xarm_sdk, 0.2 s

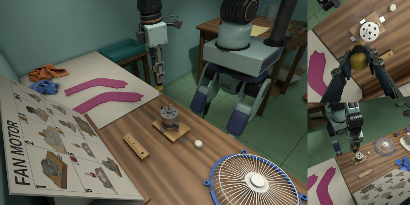R 435 -52 1014, -2 2 -100, 35 94 1, 30. Base. Camera 789 385 1338, -46 -63 -63, -76 65 -10
arm.set_servo_cartesian([435.0, -52.2, 1014.3, 179.4, -1.5, 159.6])
arm.set_gripper_position(188)
base.move(0.0, 0.0, 0.0)

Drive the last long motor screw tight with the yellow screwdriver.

arm.set_servo_cartesian([435.2, -46.1, 1013.3, 179.4, -1.6, 159.6])
arm.set_gripper_position(125)
base.move(0.0, 0.1, 0.0)
